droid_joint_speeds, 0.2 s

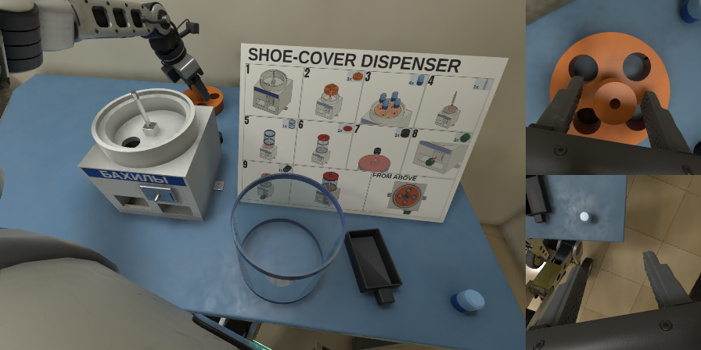R joints 133 95 -91 131 -66 108 11, 275 -338 293, 22 14 -97, 53 -85 0, 60. L joints 94 49 -122 49 -57 53 -33, 596 447 53, 31 -13 -94, -39 -92 0, 60. Torso joints 302. Base. Head 24 52. Camera 109 31 448, 56 25 -79, 41 -91 0

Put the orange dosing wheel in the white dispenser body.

[0.00, 0.00, 0.00, 0.00, 0.00, 0.00, 0.00, 0.46, 0.00, 0.00, 0.00, 0.00, 0.00, 0.00, 0.00, 0.76, 0.000, 0.000, 0.000, 0.00, 0.00, 0.00]
